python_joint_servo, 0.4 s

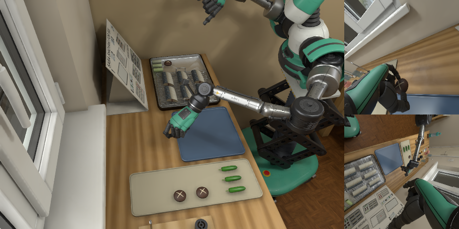R joints 124 10 -59 73 85 -98 -56, 535 33 419, 70 -22 -69, -16 88 -44, 72, tips 15 -12 123, 15 105 124, 6 43 74, -10 40 66, -21 40 59. L joints 95 61 -84 91 50 -73 70, 641 378 73, 7 1 -100, -82 -57 -6, 23, tips 16 -21 107, 16 -73 108, 6 -44 63, -10 -42 57, -22 -42 51. Torso joints 182. Base. Camera 669 1104 890, -1 -72 -70, -100 1 0
right.servo_j([2.163, 0.177, -1.029, 1.279, 1.475, -1.708, -0.976])
right.gripper.move(0.072)
right.move_thumb(0.015, -0.012, 0.123)
right.move_index(0.015, 0.105, 0.124)
right.move_middle(0.006, 0.043, 0.074)
right.move_ring(-0.010, 0.040, 0.066)
right.move_little(-0.021, 0.040, 0.059)
left.servo_j([1.663, 1.072, -1.462, 1.585, 0.873, -1.267, 1.226])
left.gripper.move(0.023)
left.move_thumb(0.016, -0.021, 0.107)
left.move_index(0.016, -0.073, 0.108)
left.move_middle(0.006, -0.044, 0.063)
left.move_ring(-0.010, -0.042, 0.057)
left.move_little(-0.022, -0.042, 0.051)
torso.move(0.182)
base.move(0.000, 0.000, 0.000)

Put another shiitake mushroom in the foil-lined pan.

right.servo_j([2.156, 0.180, -1.030, 1.286, 1.474, -1.704, -0.974])
left.servo_j([1.652, 0.978, -1.471, 1.719, 0.837, -1.251, 1.249])
left.gripper.move(0.008)
left.move_thumb(0.017, -0.027, 0.105)
left.move_index(0.017, -0.068, 0.106)
left.move_middle(0.006, -0.045, 0.063)
left.move_ring(-0.011, -0.043, 0.056)
torso.move(0.184)
